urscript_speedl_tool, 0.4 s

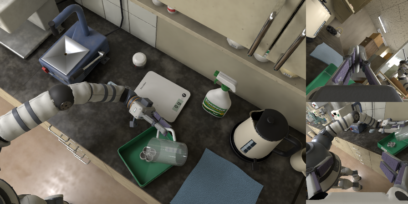R -206 823 -41, -24 50 83, 95 29 11, 120. L 58 969 324, 65 -25 -72, -62 -72 -31, 9. Camera 1134, 2 91 41, 100 -2 0

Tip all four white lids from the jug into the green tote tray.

speedl(in_tool([0.000, 0.000, 0.000, 0.00, 0.00, 0.00]), a=5) # right
rq_move(0) # right
speedl(in_tool([0.003, -0.002, -0.009, 0.07, 0.07, -0.11]), a=5) # left
rq_move(255) # left
